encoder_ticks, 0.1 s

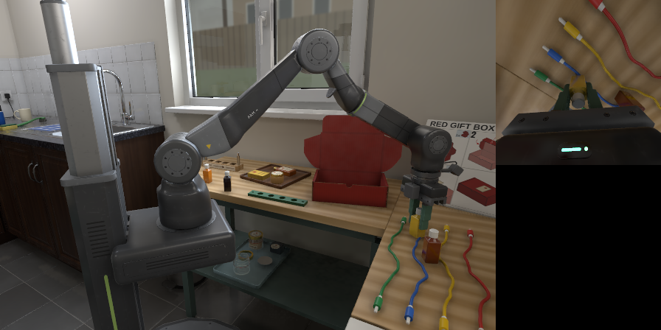R joints 15 61 59 0 60 -9, 662 -224 805, 0 0 -100, -10 -100 0, 28. Torso joints 423. Base. Camera -2 -811 1208, 28 92 -28, 95 -30 -3
2214,2743,2723,2049,2728,1946,28,423,0,0,2048

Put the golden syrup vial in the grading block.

2209,2714,2726,2049,2753,1947,0,423,0,0,2048
